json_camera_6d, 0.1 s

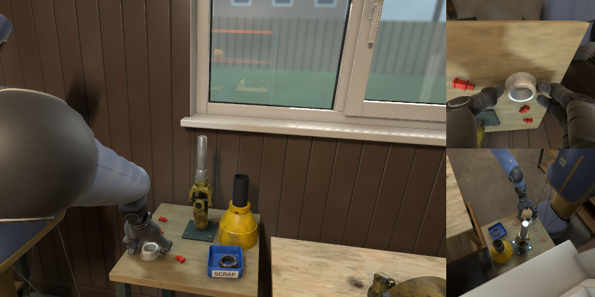R -247 339 916, -2 70 72, -97 -18 15, 65, tips 0 -44 177, 15 44 178, -15 44 178. Base. Camera 1340, 4 -95 -31
{"arm": {"position": [-0.247, 0.339, 0.916], "rotation": [-0.235, 0.693, -0.682, -0.972, -0.184, 0.148], "gripper": 0.065, "thumb": [0.000, -0.044, 0.177], "index": [0.015, 0.044, 0.178], "middle": [-0.015, 0.044, 0.178]}, "base": [0.000, 0.000, 0.000]}

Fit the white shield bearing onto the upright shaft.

{"arm": {"position": [-0.248, 0.340, 0.916], "rotation": [-0.235, 0.693, -0.682, -0.972, -0.183, 0.149], "gripper": 0.056, "thumb": [0.000, -0.039, 0.177], "index": [0.015, 0.039, 0.178], "middle": [-0.015, 0.039, 0.178]}, "base": [0.000, 0.000, 0.000]}
